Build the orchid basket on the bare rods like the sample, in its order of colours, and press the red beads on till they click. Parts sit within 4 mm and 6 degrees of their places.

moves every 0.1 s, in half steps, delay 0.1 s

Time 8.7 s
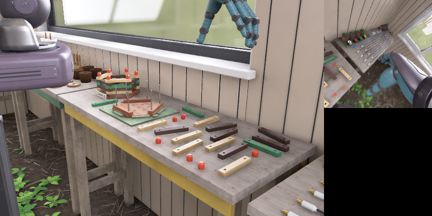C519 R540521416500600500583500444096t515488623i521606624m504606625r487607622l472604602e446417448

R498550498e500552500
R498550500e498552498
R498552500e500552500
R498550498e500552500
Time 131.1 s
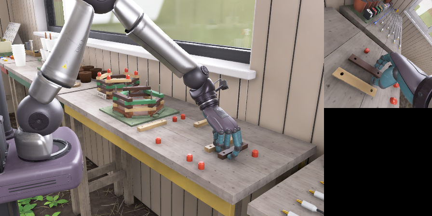C519 R551604448500600500564500423033t515523624i524571625m506571625r490540566l478539560e466495451

Rt500506501i498497501m498496501
Rt500509500i498496500m498495500
Rt500510499i499495499m498495499
Rt501512498i500493498m499494498
Rt501511498m499494498
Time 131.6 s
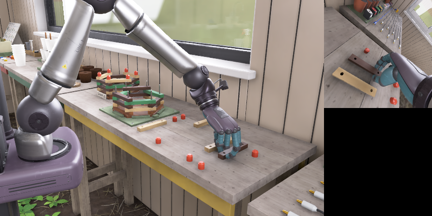C519 R551604448500600500564500423018t516533624i522565625m504565625r490540566l478539560e466495451

Rt501511498
Rt501513497i499496500m500495499
Rt500514496
Rt499514496
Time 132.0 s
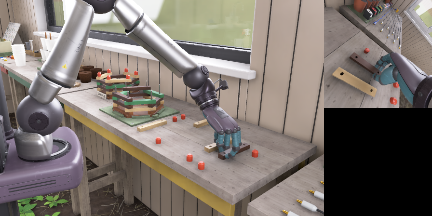C519 R551604448500600500564500423016t516535624i522566625m503565625r490540566l478539560e466495451

Rt499514496m500494498
Rt499514496
hold
hold
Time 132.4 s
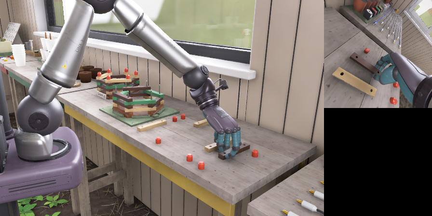C519 R551604448500600500564500423015t515536625i522566626m503565626r490540566l478539560e466495451

R500476498
R496454502502498500500
R484434523502492500500
R467432546502486500500
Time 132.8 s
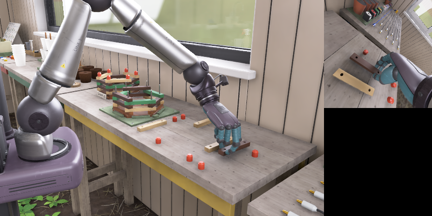C519 R551599449500600500564500424015t515536625i522567626m503566626r490540566l478539560e464494450

R449442576502484500500
R438456592502482500500e446478498
R431466603500482500500e452482499
R431470605500482500500
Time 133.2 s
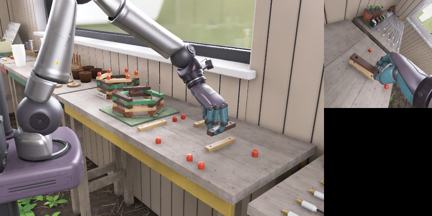C519 R542590462500600501572501430015t515536625i522567626m503566626r490540566l478539560e454489449

R431470607502482500500
R429470605502482500500
R429470605502482502500
R429470605502482502500
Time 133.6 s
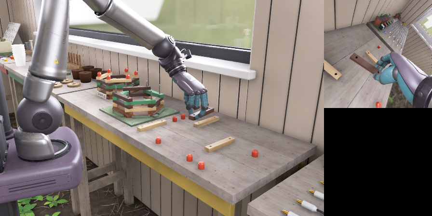C519 R530584481500600501579500439015t515536625i522567626m503566626r490540566l478539560e447487449

R431470607502482502500
R429470605502480500500
R429470603502482500500
R429470605502482500500
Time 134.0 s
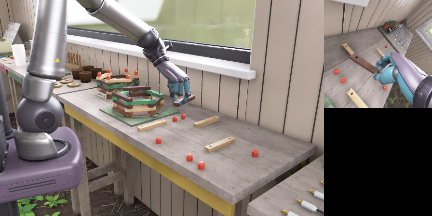C519 R516579503500600502586501450015t515536625i522567626m503566626r490540566l478539560e442486451

R431470605502482502500
R431470603502482502500
R431470601502482502500
R434472595502484500500
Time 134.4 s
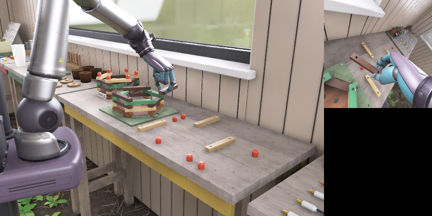C519 R505574520499600503591502458015t515536625i522567626m503566626r490540566l478539560e442486454

R447476578502486500500
R462484557502490500500
R478490530502494502500
hold
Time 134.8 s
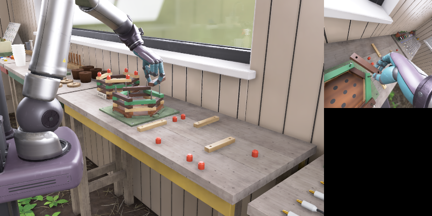C519 R496570533499600503594502465015t515536625i522567626m503566626r490540566l478539560e443488459

R498498500
R500498498
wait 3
R500498496
R500498494
hold
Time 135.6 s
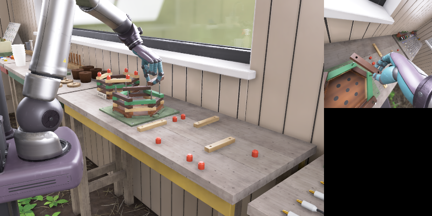C519 R496570534498600504594503466015t515536625i522567626m503566626r490540566l478539560e443488460

hold
hold
R498512498500496498500
R496524498500494496500
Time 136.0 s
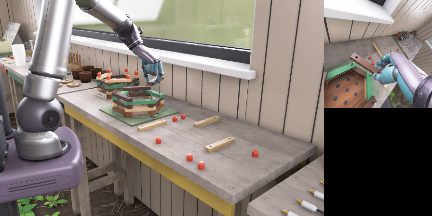C519 R496570534498600504594503466015t515536625i522567626m503566626r490540566l478539560e443488459

R494532498
R496532498e512504505
R498534498
R500540498
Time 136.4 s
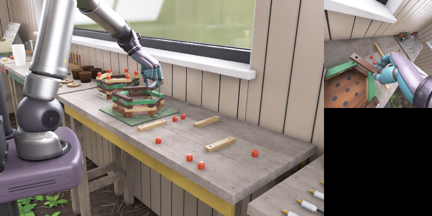C519 R495576534500600503595501469015t515536625i522567626m503566626r490540566l478539560e443488460

R500546498
R498548498
R498532498
hold
